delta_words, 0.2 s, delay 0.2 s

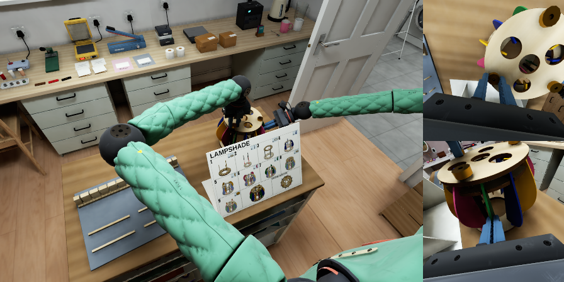R 287 879 844, -86 50 -11, -12 1 99, 3. L 127 783 770, 0 100 1, 96 0 27, 24. Base. Camera 970, 2 76 65, 100 -3 0

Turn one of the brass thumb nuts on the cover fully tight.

R right 0 tipaway 0 close 3 L right 1 down 1 near 1 tipaway 0 open 12 B500500500
